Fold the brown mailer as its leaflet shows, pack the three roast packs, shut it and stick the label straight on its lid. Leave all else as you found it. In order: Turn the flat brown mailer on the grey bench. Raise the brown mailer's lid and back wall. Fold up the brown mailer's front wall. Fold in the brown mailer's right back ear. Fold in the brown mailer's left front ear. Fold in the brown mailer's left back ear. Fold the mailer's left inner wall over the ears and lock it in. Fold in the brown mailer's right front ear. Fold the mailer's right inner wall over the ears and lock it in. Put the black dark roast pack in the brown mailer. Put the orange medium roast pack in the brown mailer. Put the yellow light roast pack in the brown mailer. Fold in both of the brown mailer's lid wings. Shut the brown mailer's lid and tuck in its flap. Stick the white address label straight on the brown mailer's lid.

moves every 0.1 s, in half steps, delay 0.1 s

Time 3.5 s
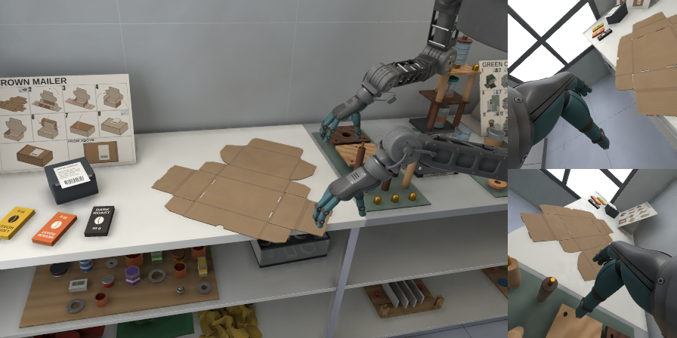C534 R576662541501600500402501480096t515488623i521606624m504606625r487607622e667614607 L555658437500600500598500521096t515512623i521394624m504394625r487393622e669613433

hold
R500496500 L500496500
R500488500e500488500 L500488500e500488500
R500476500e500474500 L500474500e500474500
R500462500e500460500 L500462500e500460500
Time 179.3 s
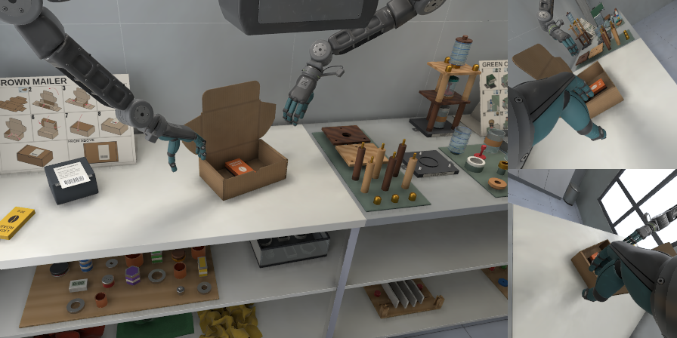C534 R540653556489599508447501415042t515519624i521575626m504575626r488576622e629555577 L454661495513599508419516443075t515498625i521408625m504408625r488408622e385542454

L376506460497472492500
L374506462495464493500
L374506462493456495500
L374506464491448497500
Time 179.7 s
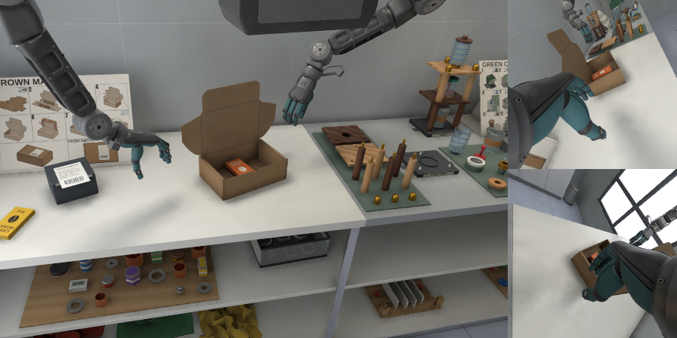C534 R540653556489599508447501415042t515519624i521575626m504575626r488576622e629555577 L430662487517598509432518429075t515498625i521408625m504408625r488408622e384534451

L376506464489440498500
L376508464488432498500
L376508464486426500500
L376508464486420500500
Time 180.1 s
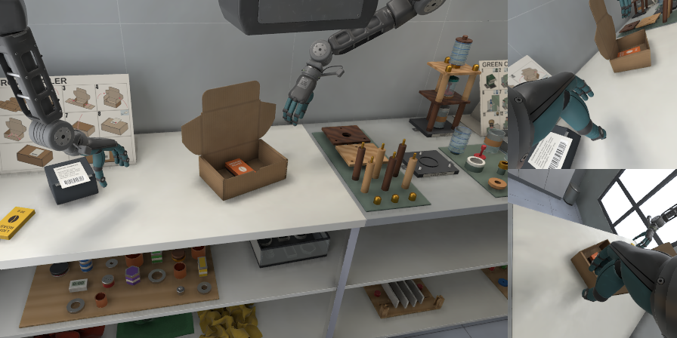C534 R540653556489599508447501415042t515519624i521575626m504575626r488576622e629555577 L404663480516598508467514407075t515498625i521408625m504408625r488408622e384531450

L376506464486412502500
L377508466484408503500
L377508466485404505500
L377508466485400505500
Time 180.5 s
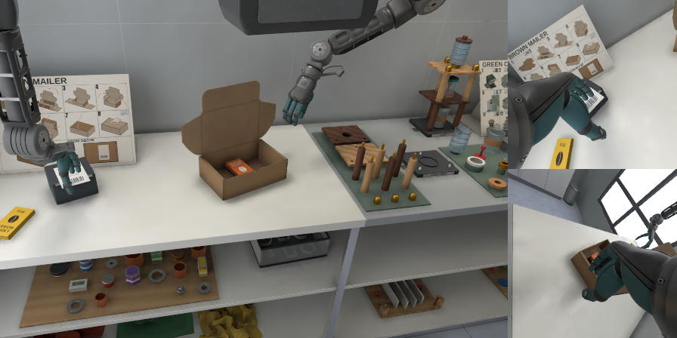C534 R540653556489599508447501415042t515519624i521575626m504575626r488576622e629555577 L378664473511599507526504403075t515498625i521408625m504408625r488408622e384530449

L378508464487398506500
L383510465489402506500
L391520470491408506500
L409532477491420506500
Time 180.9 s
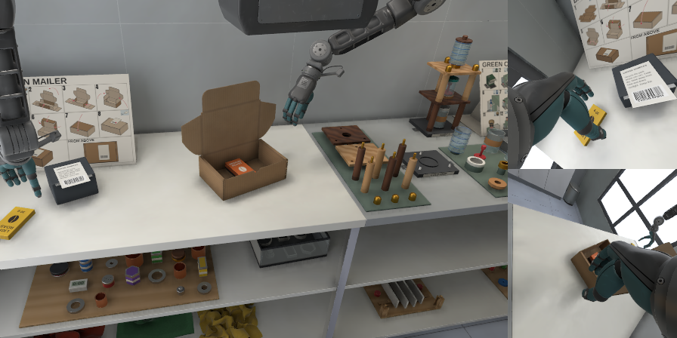C534 R540653556489599508447501415042t515519624i521575626m504575626r488576622e629555577 L350666464503600503586499449075t515498625i521408625m504408625r488408622e384531450

L449552486493444505500
L485560496497468505500
L504544501498486502500
L505518503
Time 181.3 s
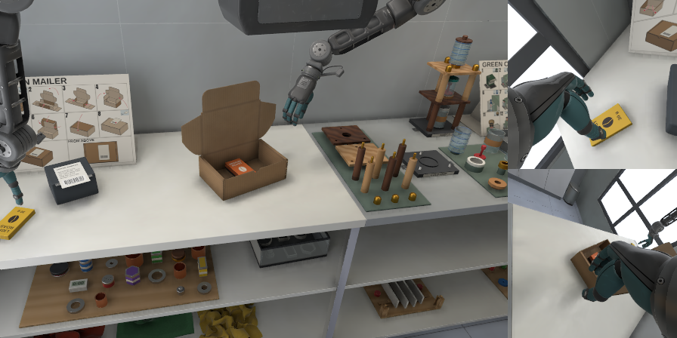C534 R540653556490599508447501415042t515519624i521575626m504575626r488576622e629555577 L340674461500600501598501481075t515498625i521408625m504408625r488408622e385540452

hold
L502502502
L504508501i500501500
L506524501i500501500
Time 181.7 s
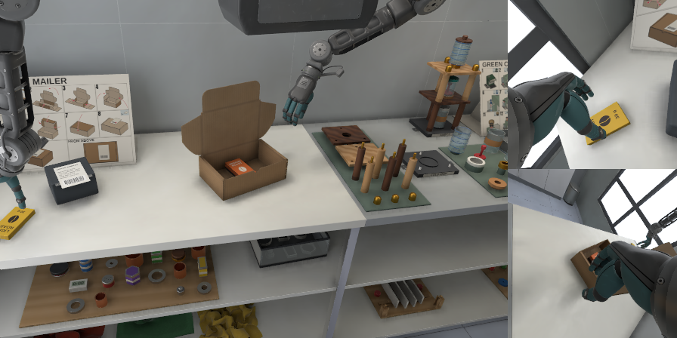C534 R540653556490599508447501415042t515519624i521575626m504575626r488576622e629555577 L340677462499600501599501483075t515498625i521408625m504408625r488408622e385542453

L506542501i500500501
L507554503i500499500
L502550502
L500536500
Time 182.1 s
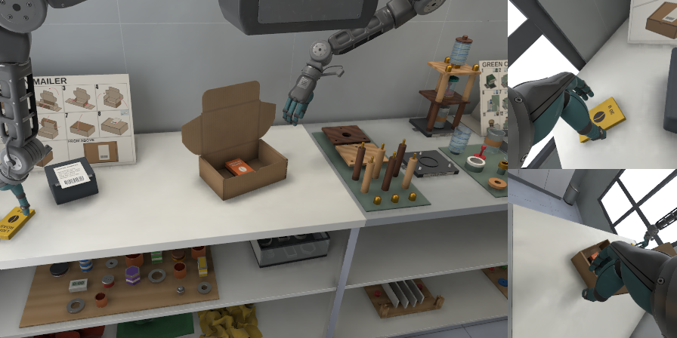C534 R540653556490599508447501415042t515519624i521575626m504575626r488576622e629555577 L341684462500600501599501483075t515498625i521408626m504408625r488408622e387549455

L500522500e505524515
L500510500e502510510
hold
hold
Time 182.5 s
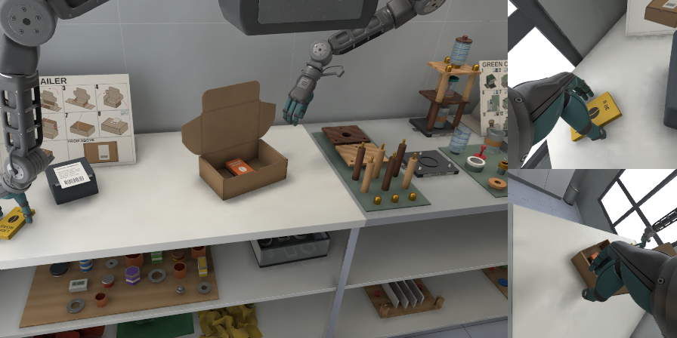C534 R540653556490599508447501415042t515519624i521575626m504575626r488576622e629555577 L341689462499600501599501483075t515498625i521408625m504408625r488408622e388555457

hold
Lt500497500i500506500m500505500r500505500
hold
Lt500497500i500506500m500505500r500505500
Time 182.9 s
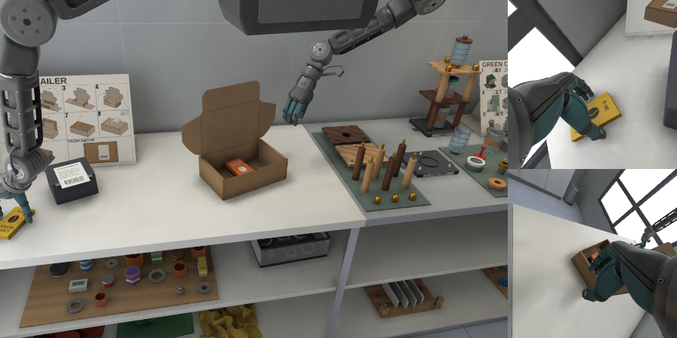C534 R540653556489599508447501415042t515519624i521575626m504575626r488576622e629555577 L341689462499600500599501483073t515498625i521409625m504409625r488409622e388555457

Lt500497500i500506500m500505500r500505500
Lt500497500i500506500m500505500r500505500
Lt500497500i500505500m500505500r500505500
Lt500497500i500505500m500505500r500505500
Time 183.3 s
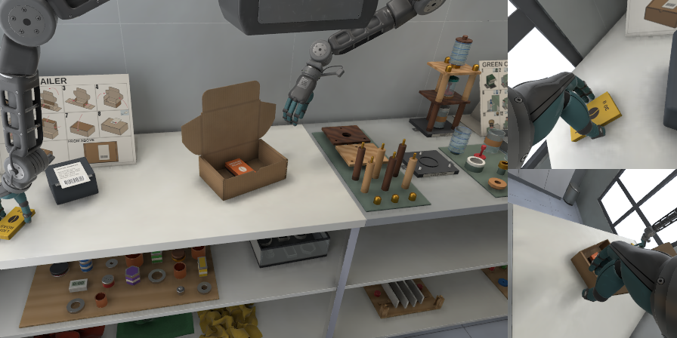C534 R540653556489599508447501415042t515519624i521575626m504575626r488576622e629555577 L341689462499600500599501483061t515494625i521418625m504416625r488416622e388555457

Lt500496500i500505500m500505500r500505500
Lt500496500i500505500m500505500r500505500
Lt500501500i500499500m500505500r500505500
Lt500497500i500501500m501500500r500505500
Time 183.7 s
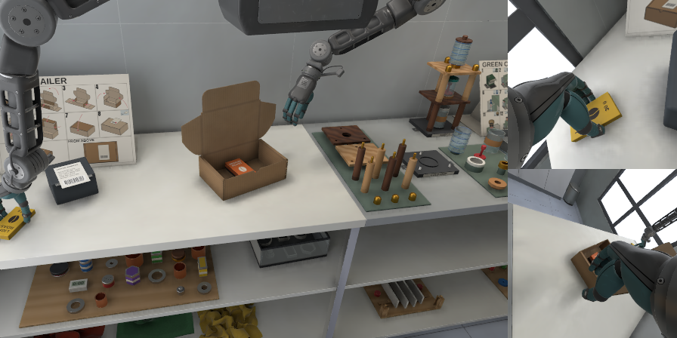C534 R540653556489599508447501415042t515519624i521575626m504575626r488576622e629555577 L341689462499600500599501483055t515492625i521422625m504422625r488422622e388555457

Lt500492500i500503500
Lt500486499i500506499m500501499r500501500
Lm500503499
L500498500t500487499i500507499m500504499r500502499
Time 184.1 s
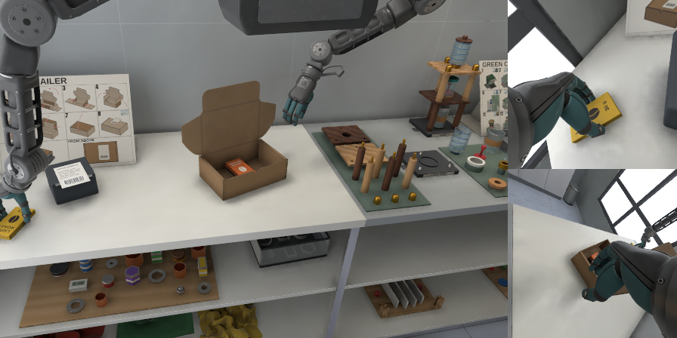C534 R540653556489599508447501415042t515519624i521575626m504575626r488576622e629555577 L341689462499600500599501483053t515491625i521423625m504422625r488424622e388555457

L500488500i500508499
L500472500
L498450500500504500500r500501500
L500428500500512500500
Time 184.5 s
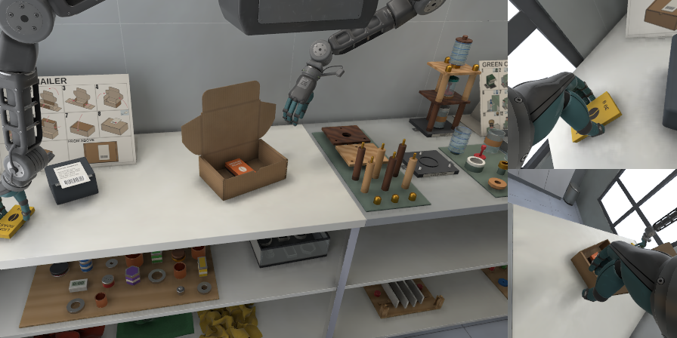C534 R540653556490599508447501415042t515519624i521575626m504575626r488576622e629555577 L341687462499600500599501483052t515490624i521423625m504423625r487425621e387552456

L511404502500530500500
L528394508500552498500
L555418515500574498500
L583454523500590498500
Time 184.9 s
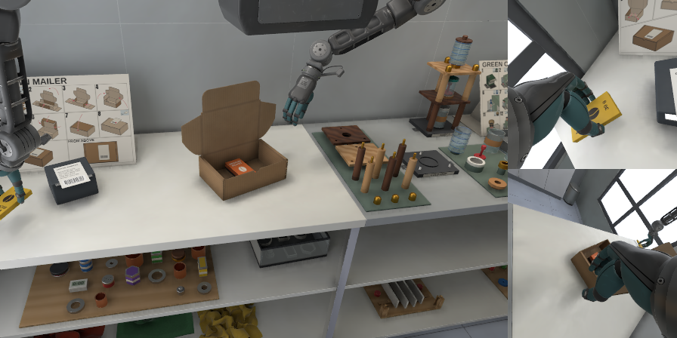C534 R540653556489599508447501415042t515519624i521575626m504575626r488576622e629555577 L343669463499600500593501464052t515490624i521423625m504423625r487424621e384534451

L611484530500600498500
L621494532500604498500
L626498536500604498500
L628498535500600498500
